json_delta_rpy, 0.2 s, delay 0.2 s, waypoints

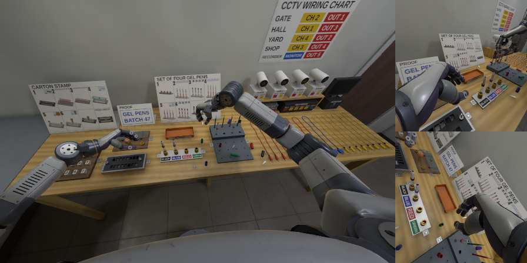R 598 -95 196, 1 3 -100, 78 62 2, 20, tips 15 30 124, 24 64 125, 6 64 125, -10 41 66, -21 39 59. L 532 241 154, 3 -73 -68, -92 25 -30, 24, tips 15 -27 124, 21 -66 126, 4 -66 126, -12 -67 122, -27 -69 109. Base. Head -7 49. Camera 128 -9 655, 66 -8 -75, -12 -99 0

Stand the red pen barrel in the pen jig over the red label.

{"right": {"position": {"x": 30.2, "y": -84.2, "z": -20.0}, "rotation": {"roll": -1.4, "pitch": 0.1, "yaw": -0.7}, "thumb": {"thumb_x": 0.0, "thumb_y": -0.1, "thumb_z": 0.0}, "index": {"index_x": -0.1, "index_y": 0.5, "index_z": 0.0}, "middle": {"middle_x": 0.2, "middle_y": 0.7, "middle_z": -0.1}, "ring": {"ring_x": -0.1, "ring_y": 0.1, "ring_z": -0.6}, "little": {"little_x": -0.5, "little_y": 0.1, "little_z": -0.9}}, "left": {"position": {"x": -0.1, "y": -0.2, "z": 0.5}, "rotation": {"roll": 0.6, "pitch": 0.2, "yaw": 0.0}, "thumb": {"thumb_x": 0.1, "thumb_y": 0.3, "thumb_z": 0.1}, "index": {"index_x": 0.5, "index_y": -0.2, "index_z": -0.1}, "middle": {"middle_x": 0.0, "middle_y": 0.0, "middle_z": -0.2}, "ring": {"ring_x": 0.0, "ring_y": -0.4, "ring_z": 0.0}, "little": {"little_x": 0.1, "little_y": 0.3, "little_z": 0.0}}, "base": {"forward": 0.0, "left": 0.3, "turn_left": 0.0}}
